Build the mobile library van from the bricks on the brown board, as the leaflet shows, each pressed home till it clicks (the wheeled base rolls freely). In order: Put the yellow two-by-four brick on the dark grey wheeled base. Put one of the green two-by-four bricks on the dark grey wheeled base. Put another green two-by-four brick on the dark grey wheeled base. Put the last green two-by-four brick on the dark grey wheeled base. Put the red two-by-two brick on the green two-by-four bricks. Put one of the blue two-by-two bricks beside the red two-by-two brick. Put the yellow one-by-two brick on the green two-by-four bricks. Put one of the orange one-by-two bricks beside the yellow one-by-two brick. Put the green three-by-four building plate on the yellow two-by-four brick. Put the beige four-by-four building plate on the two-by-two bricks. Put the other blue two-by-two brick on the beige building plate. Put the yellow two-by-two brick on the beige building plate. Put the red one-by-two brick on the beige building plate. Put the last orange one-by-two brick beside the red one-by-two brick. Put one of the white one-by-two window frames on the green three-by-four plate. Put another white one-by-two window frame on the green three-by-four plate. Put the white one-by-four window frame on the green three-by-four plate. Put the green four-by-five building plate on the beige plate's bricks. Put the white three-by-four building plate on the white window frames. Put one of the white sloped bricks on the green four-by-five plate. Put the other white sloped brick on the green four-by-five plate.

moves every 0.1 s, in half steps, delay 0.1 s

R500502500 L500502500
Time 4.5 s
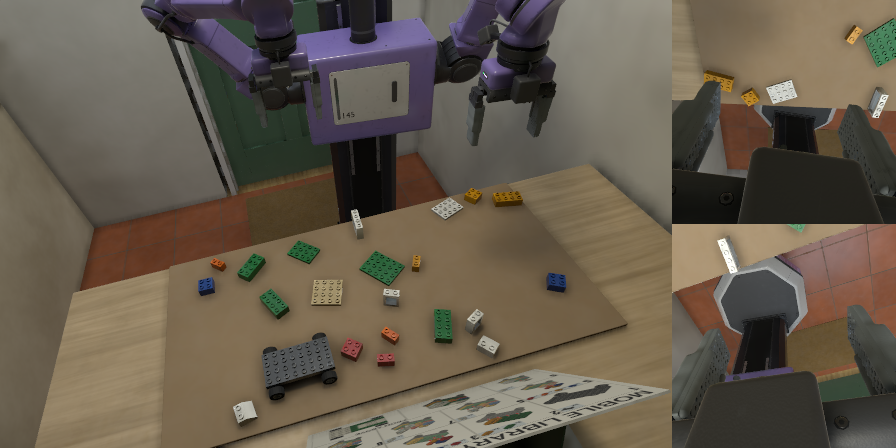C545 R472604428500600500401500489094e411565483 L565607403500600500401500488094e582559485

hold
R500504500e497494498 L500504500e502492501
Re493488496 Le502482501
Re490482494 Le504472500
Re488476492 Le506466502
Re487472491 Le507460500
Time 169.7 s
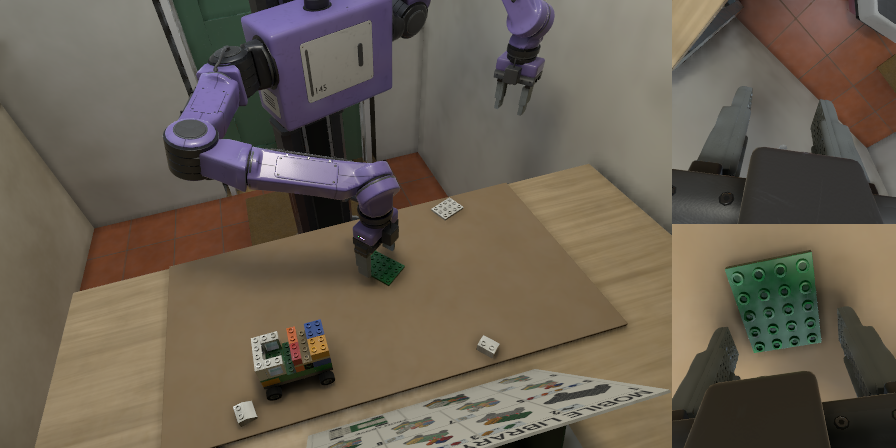C545 R509679399499600500438500422080e429603408 L600646488500600500423500564049e558534533

hold
hold
R501514498
R501526498500500500495
R501530498
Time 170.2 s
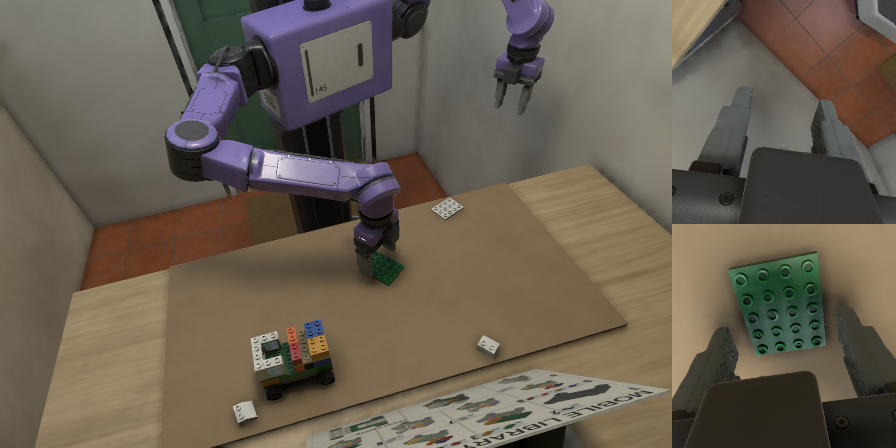C545 R509680399500600500438500422080e429604408 L600646488500600500423500564049e558534533

R498526499
hold
hold
R500502500
hold
hold
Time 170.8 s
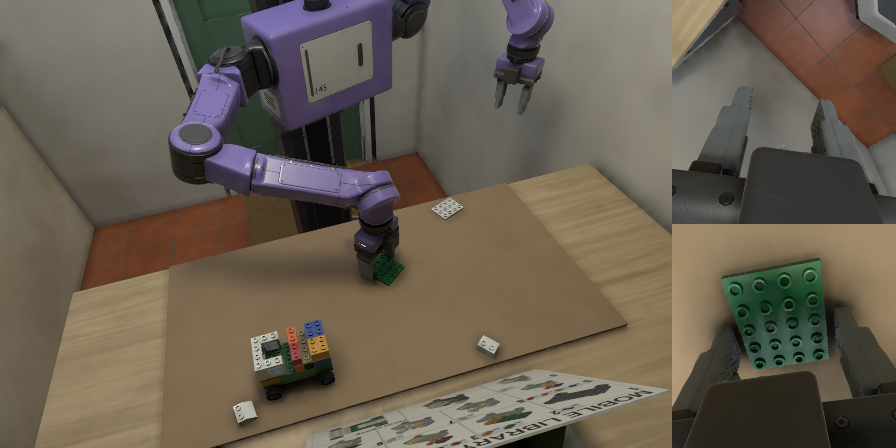C545 R509684399500600500438500422075e430605408 L600646488500600500423500564049e558534533

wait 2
R500502500500500500460
R500502500500500500460
R500502500500500500460
R500502500500500500490
R500496500500500500490
R500484500500500500490
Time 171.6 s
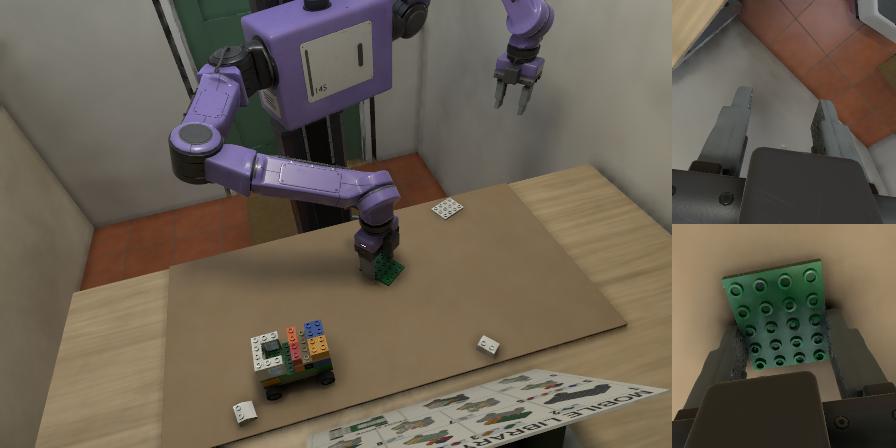C545 R509684399500600500438500422063e430605408 L600646488500600500423500564049e558534533

R498460496500504500500
R494434491500512500500e487472501
R486410477500526500500e479460503
R477398462500544500500e472452506
R467402443500564500500e471452508
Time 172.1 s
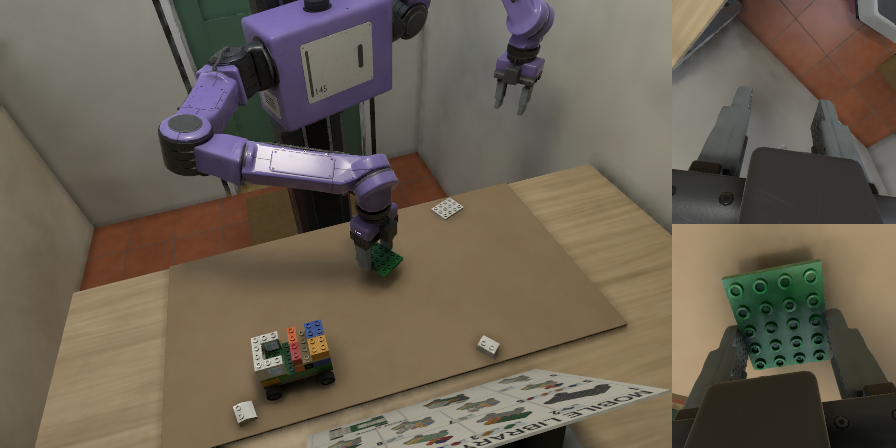C545 R508671396500600500430500429063e427601408 L600646488500600500423500564049e558535533

R458416425500584500500e470456509
R448442414502596501500e473468509
R445466408502602501500e478476508
R445488405499604502500e485490505
R445498405499606502500
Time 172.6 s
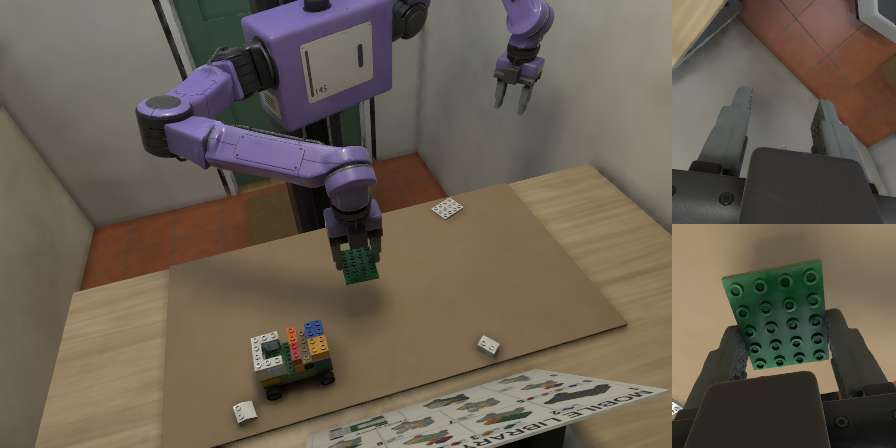C545 R497656378500600501401500490063e421592410 L600646488500600500423500564049e558535533

R445502408499606502500
R446502406498606499500
R446500406497604501500e507498500
R445502408497604501500e515504495
R450502415499596502500e522506495
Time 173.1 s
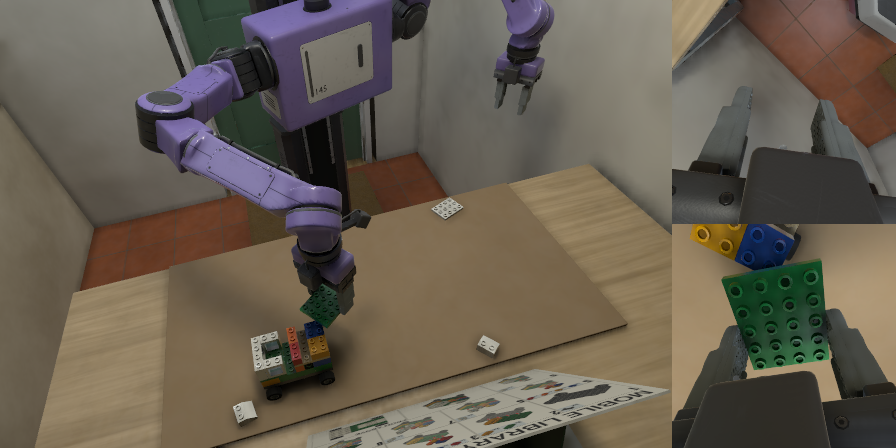C545 R485656357500600501426500567063e421590410 L600646488500600500423500564049e558535533

R455502426500584500500
R466502442498564499500
R478500460497544501500
R488502478497526501500
hold
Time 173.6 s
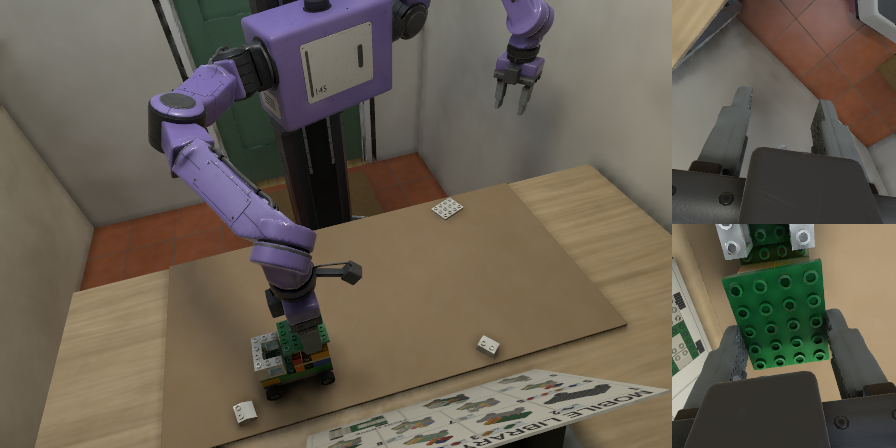C545 R476656343500600500472500596063e425591409 L600646488500600500423500564049e558535533

hold
R500502500
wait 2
R497506501
R497510501
R497514501
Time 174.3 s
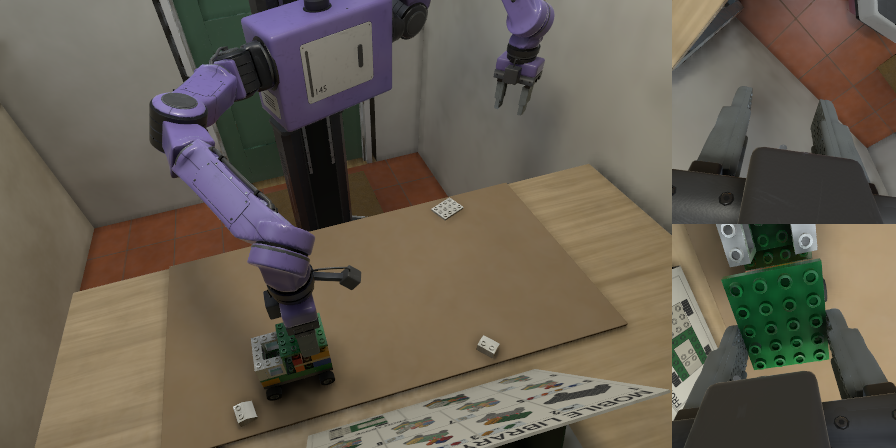C545 R476656342500600500475500597063e426591409 L600646488500600500423500564049e558535533

R500518500
R500518500
R500516500
R499510502
R498508503
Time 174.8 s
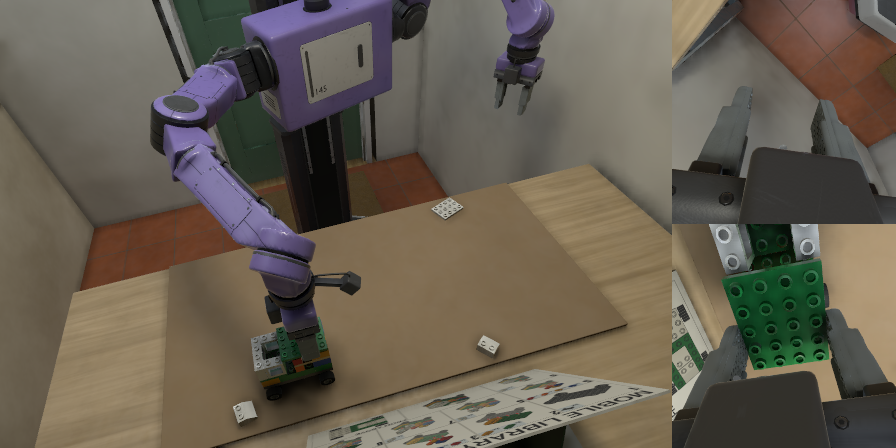C545 R476659342500600500475500597063e426592409 L600646488500600500423500564049e558535533

R498512503502500501500
R497518501
R496526500
R495536497502500504500
R495544497
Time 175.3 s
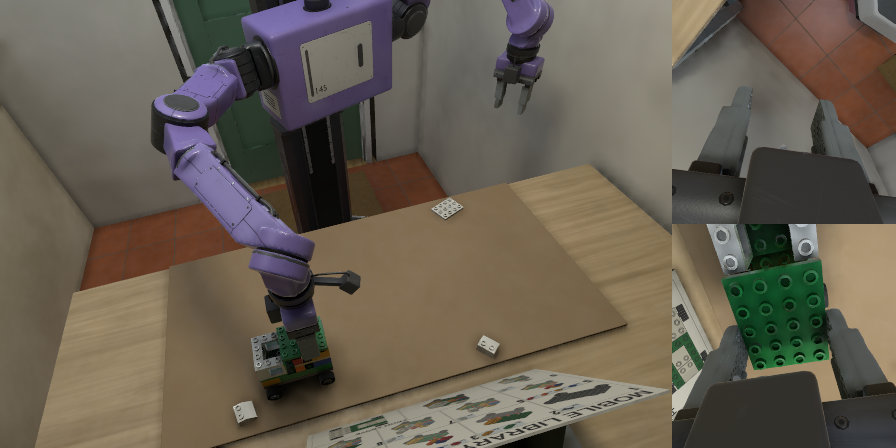C545 R476659343501600500475500597063e426592409 L600646488500600500423500564049e558535533

R493550496504500505500
hold
hold
hold
hold
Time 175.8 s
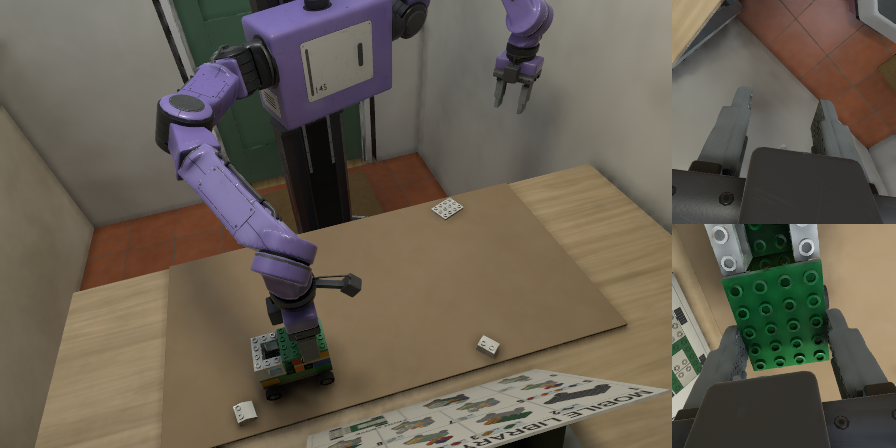C545 R476660343499600500475500597063e428593409 L600646489500600499423501564049e558535533

hold
hold
R497522498502500501500
R500506500500500500500e488502500
R500504500
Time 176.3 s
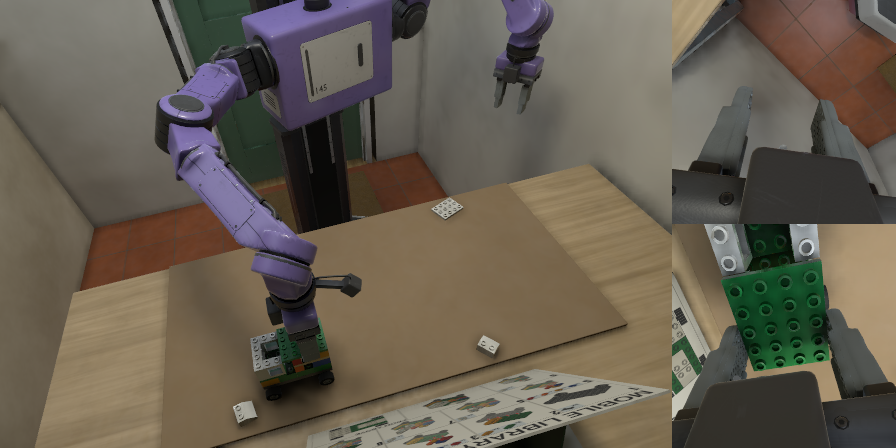C545 R476661343499600500475500597063e427593409 L600646488500600500423500564049e558535533

R500502500500500500514
R500502500498500499508
R502500501
R500488500
R499476502500498500500
